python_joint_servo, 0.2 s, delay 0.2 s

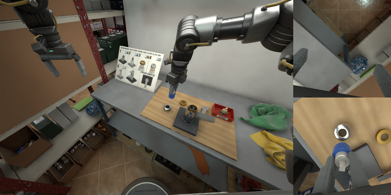R joints 123 18 -118 95 -71 29 -57, 546 -166 188, 0 0 -100, 66 -75 0, 22. L joints 139 29 -129 85 -84 42 134, 542 327 309, 0 0 -100, 0 100 0, 110. Torso joints 722. Base. Camera 133 -3 542, 72 -3 -70, -4 -100 0
right.servo_j([2.145, 0.312, -2.053, 1.661, -1.233, 0.513, -0.986])
right.gripper.move(0.022)
left.servo_j([2.423, 0.498, -2.260, 1.481, -1.461, 0.737, 2.332])
left.gripper.move(0.110)
torso.move(0.722)
base.move(0.000, 0.000, 0.000)

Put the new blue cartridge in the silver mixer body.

right.servo_j([2.283, 0.552, -2.068, 1.982, -1.250, 0.507, -0.245])
right.gripper.move(0.011)
left.servo_j([2.422, 0.499, -2.260, 1.481, -1.459, 0.736, 2.332])
